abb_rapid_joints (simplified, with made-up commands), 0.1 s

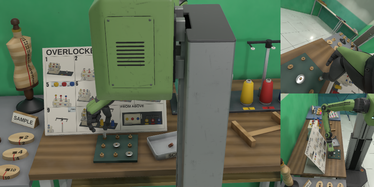R joints -60 63 108 -6 48, 214 -373 69, 0 0 -100, 95 31 0, 15, tips 15 26 124, 15 68 125, 6 43 74, -10 40 66. Torso joints 891. Base. Camera -16 783 856, 6 -87 -48, -100 -5 -3
MoveAbsJ [-59.6,63.3,108.1,-6.1,48.2], v10, fine, tool0;
g_MoveTo 14.7;
Set_thumb [15.0,25.9,124.0];
Set_index [15.4,68.0,125.1];
Set_middle [6.4,43.2,74.4];
Set_ring [-10.1,40.2,65.7];
Set_torso [890.6];
Set_base [0.0,0.0,0.0];

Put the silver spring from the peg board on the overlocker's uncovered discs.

MoveAbsJ [-58.0,59.3,106.7,-8.1,48.8], v200, fine, tool0;
g_MoveTo 15.0;
Set_thumb [15.1,25.7,124.0];
Set_index [15.3,68.2,125.1];
Set_middle [6.3,43.5,74.6];
Set_ring [-10.2,40.2,66.2];
